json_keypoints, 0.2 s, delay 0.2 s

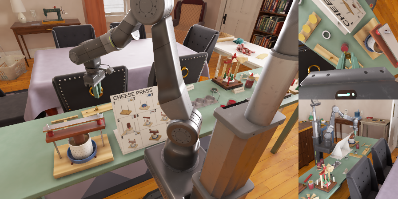R 437 258 255, 1 0 -100, -77 64 -1, 17. Base. Camera -339 343 731, 75 -35 -56, -42 -91 1
{"arm": {"points": [436.2, 258.1, 375.0, 451.2, 246.0, 255.1, 422.9, 269.4, 254.8]}, "base": [0.0, 0.0, 0.000]}

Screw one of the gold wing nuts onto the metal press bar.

{"arm": {"points": [332.4, 282.3, 419.8, 340.1, 275.5, 299.8, 324.4, 288.4, 299.8]}, "base": [-0.1, -0.1, 0.000]}
